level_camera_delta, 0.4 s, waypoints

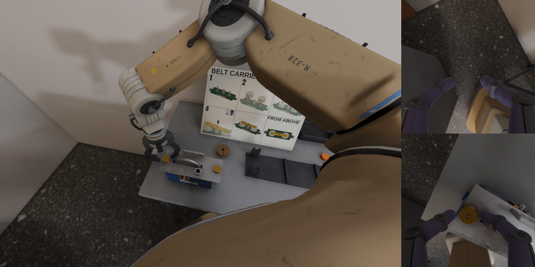R -127 500 270, 0 100 0, 96 0 27, 36, tips 0 -27 146, 0 26 146. L -536 419 12, -27 94 21, 60 0 80, 36, tips 0 27 146, 0 -26 146. Base. Head -29 53. Camera 1440, 0 80 60, 100 0 0

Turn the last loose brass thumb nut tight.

R500500499500388500501t500500500i500500500 L500500500500500500501i500500500 B500500500
